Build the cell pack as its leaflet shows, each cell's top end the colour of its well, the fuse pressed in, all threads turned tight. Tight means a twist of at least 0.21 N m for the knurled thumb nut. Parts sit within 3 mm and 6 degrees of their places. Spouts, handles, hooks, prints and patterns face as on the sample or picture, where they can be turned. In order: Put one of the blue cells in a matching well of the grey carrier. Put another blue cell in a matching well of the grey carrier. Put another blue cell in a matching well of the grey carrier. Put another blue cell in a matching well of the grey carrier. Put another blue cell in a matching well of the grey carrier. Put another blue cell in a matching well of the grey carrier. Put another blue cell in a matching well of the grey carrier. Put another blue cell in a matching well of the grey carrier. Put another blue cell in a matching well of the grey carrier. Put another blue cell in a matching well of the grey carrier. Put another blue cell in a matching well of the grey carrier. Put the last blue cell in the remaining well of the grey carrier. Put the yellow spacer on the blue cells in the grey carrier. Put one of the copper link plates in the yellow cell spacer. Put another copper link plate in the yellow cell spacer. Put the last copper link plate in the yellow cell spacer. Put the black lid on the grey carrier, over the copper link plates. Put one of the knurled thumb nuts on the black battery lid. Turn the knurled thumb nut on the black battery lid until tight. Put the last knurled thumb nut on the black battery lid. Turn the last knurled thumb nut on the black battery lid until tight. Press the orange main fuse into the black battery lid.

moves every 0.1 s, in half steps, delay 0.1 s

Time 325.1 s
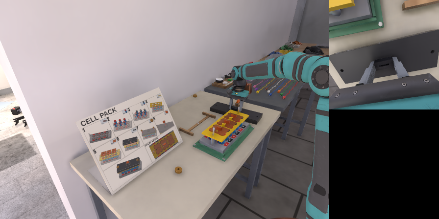C528 R602644513499600499423500564048

hold
R501470497500492500500
R500442496500484500500
R497402490501466502500
R491378482501450502500
R484366468500438500500
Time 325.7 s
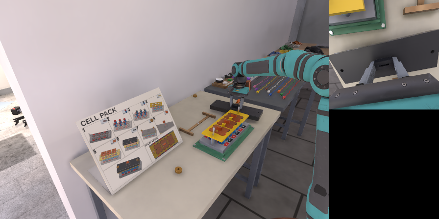C528 R602634512499600499416500554048

R477368453500434500500
R466380432500434500500
R457398412501434502500
R446422395500434500500
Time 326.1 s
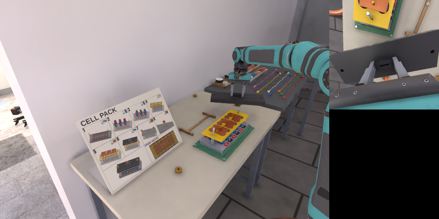C528 R598615506500600499403500523048

R440446382500432500500
R437468377500432500500
R435484372500434500500
R435494372499434503500
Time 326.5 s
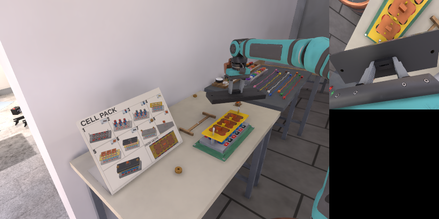C528 R587604485500600499403500478048

R434502370498434501500
R438510374498434501500
R442518382498438501500
R455526408499452503500
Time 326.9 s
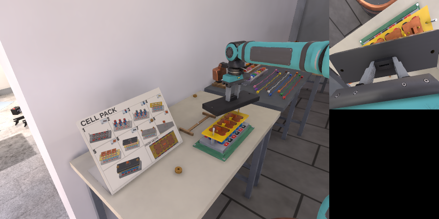C528 R576605464501600499419500442048

R470530439499466503500
R485524469
R494512487500492500500
hold
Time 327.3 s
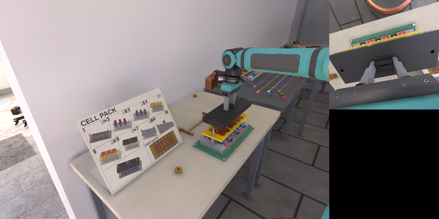C528 R571609454500600499431500427048

hold
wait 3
R502498499
hold
hold
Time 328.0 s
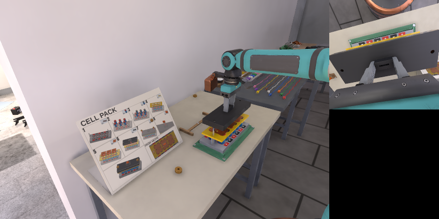C528 R571610454500600499432500427048

R500510500
R500524500
R500536500
R502538499
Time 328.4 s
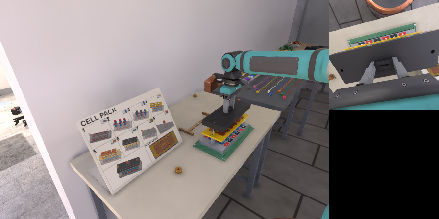C528 R571613454500600499432500427048

R502534499
R502528499
R501522497
R501520497
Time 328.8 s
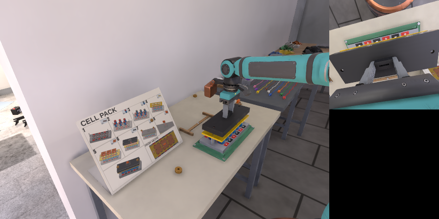C528 R571619454500600499432500427048

R501518497
R500516500
hold
hold
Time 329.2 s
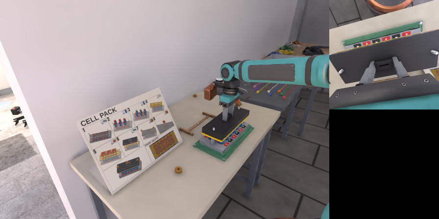C528 R571623454500600499432500427048

R501498497
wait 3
R501500497500500500514
hold
hold
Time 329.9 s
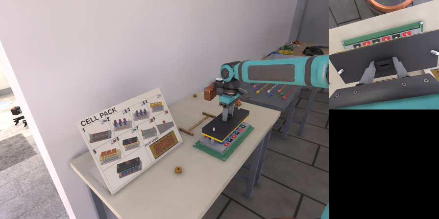C528 R571623454501600499432500427062

hold
R500494500
R500474500500498500500
R500454509500494500500
R493446541499478498500
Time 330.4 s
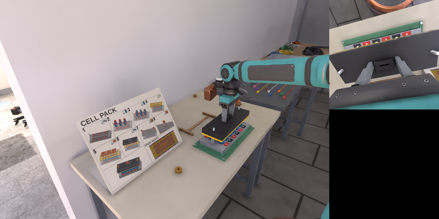C528 R571621454501600499433500426062

R487454582496460497500
R481470616496446495500
R479482630497442495490
R480486632498440496500
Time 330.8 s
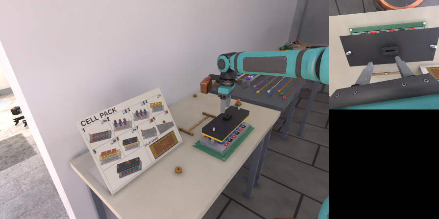C528 R569614465502600498447499415062

R479490633500440496500
R479492635499440494500
R479496635499440494500
R479496635501440493500
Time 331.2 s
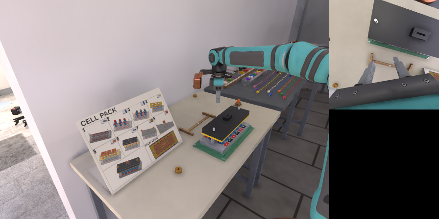C528 R566613488506600498480499402052

R479496633502440495500
R479496633502440495500
R479498633502440495500
R478500636502440495500
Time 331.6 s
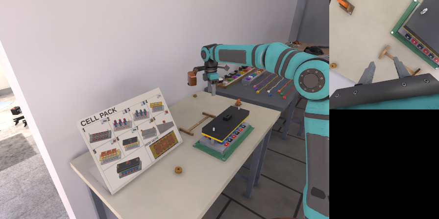C528 R562612514510600501520499402052

R477502634504440494500
R477504634505440496500
R477506634505440496500
R477512634505440496500
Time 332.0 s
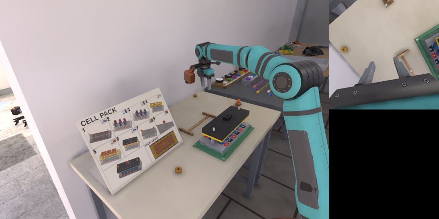C528 R558613538511599506553499415052

R476518632505440496500
R475526630507438496500
R476534628507440496500
R478544622507440496500
